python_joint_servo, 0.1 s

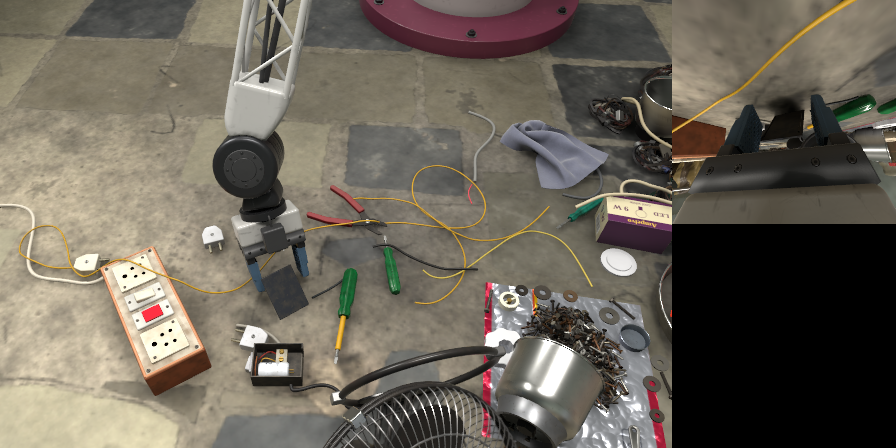R joints 70 88 33 31 64 24 -112, 426 -911 29, 44 -13 -89, 29 96 0, 61. Camera 880 -1168 746, -50 41 -76, 64 77 -1
arm.servo_j([1.222, 1.528, 0.582, 0.536, 1.126, 0.426, -1.957])
arm.gripper.move(0.061)

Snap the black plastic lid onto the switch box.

arm.servo_j([1.220, 1.513, 0.580, 0.558, 1.105, 0.414, -1.940])
arm.gripper.move(0.079)
